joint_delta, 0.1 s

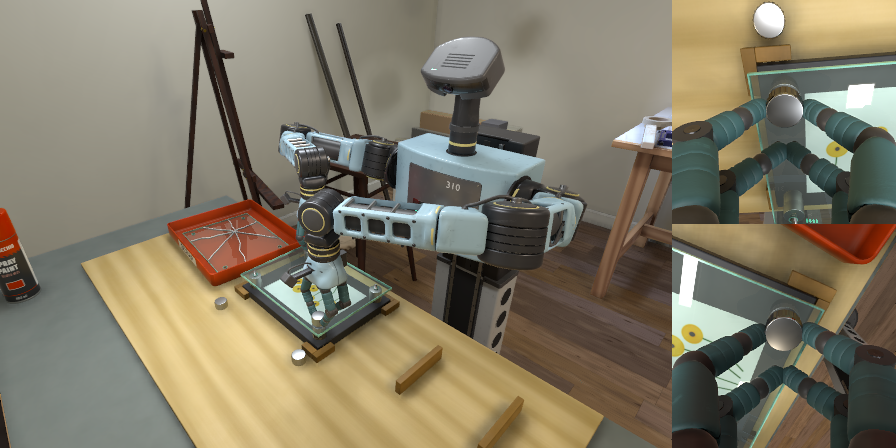R joints 104 72 -91 139 -78 95 43, 325 -223 83, 0 0 -100, -92 -40 0, 21, tips 18 -19 131, 19 19 131, -19 5 126, -19 -6 127. L joints 107 13 -100 83 -73 86 -26, 476 0 83, 0 0 -100, -7 -100 0, 22, tips 18 19 131, 19 -19 131, -19 -3 126, -19 8 127. Torso joints 725. Base. Camera 871 495 613, -58 -67 -47, -75 66 -2

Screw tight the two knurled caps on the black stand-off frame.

R500484492474493495874485t500519493i500472487m500488494r500512493 L478522527510471520116485t500482493i500527487m500513493r500487493 B500500500
